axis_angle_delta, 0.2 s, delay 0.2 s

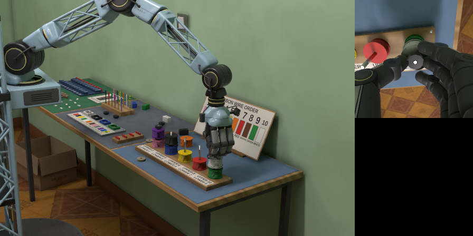R 589 -632 119, 1 0 -100, -3 -100 0, 23, tips 0 -21 175, 30 15 176, 0 24 179, -30 14 176. Base. Camera -384 -2140 821, 45 84 -31, 88 -47 1

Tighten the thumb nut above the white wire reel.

position: 0.1 0.1 -0.1; rotation: 0.01 0.00 -1.00 43.6; gripper: 0.7; thumb: 0.0 0.9 -0.3; index: 0.0 0.0 0.0; middle: 0.0 -1.1 -0.3; ring: 0.0 0.0 0.0
base: 0.0 0.0 0.0
